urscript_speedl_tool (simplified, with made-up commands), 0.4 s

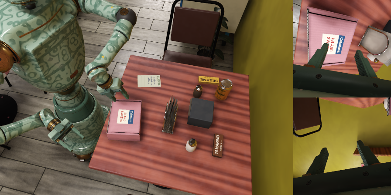R -323 967 388, 81 11 -58, 59 0 81, 66. L -126 897 594, 41 91 -3, 91 -41 -5, 61. Base. Camera 1910, 0 83 55, 100 0 0

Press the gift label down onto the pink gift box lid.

right: speedl(in_tool([0.000, 0.000, 0.000, 0.00, 0.00, 0.00]), a=5)
right: rq_move(102)
left: speedl(in_tool([0.162, 0.034, -0.054, -0.01, 0.01, 0.00]), a=5)
left: rq_move(75)
set_base([0.000, 0.000, 0.000])
